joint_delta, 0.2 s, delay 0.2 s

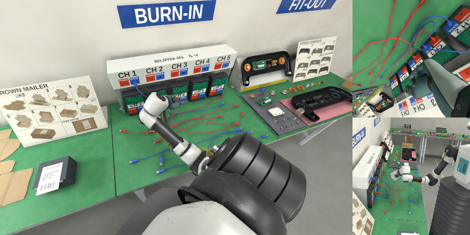R joints 10 18 104 -33 -97 -57, 373 -494 179, -30 -93 -21, 69 -6 -72, 11, tips 15 28 124, 15 65 126, 6 43 74, -10 40 66, -21 39 60. Torso joints 370. Base. Head -49 49. Camera 54 -63 688, 42 -50 -76, -75 -66 2

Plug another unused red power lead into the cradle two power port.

R406646439621592843500t501500500i500500500m500500500r500500500l501500499 B500500500
